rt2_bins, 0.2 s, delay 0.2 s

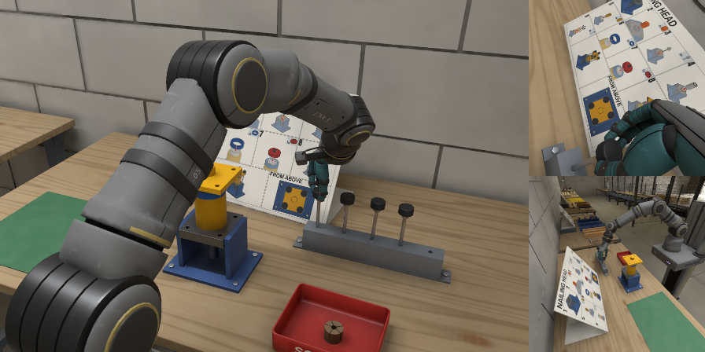R 624 -53 133, 1 -1 -100, 85 52 0, 20, tips 13 23 104, 20 55 105, 5 56 105. Base. Camera -177 -264 605, 82 33 -47, 38 -92 0

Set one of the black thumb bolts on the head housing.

0 128 129 151 129 129 129 237 128 128 128 128 128 128 128 128 128 128 128 128
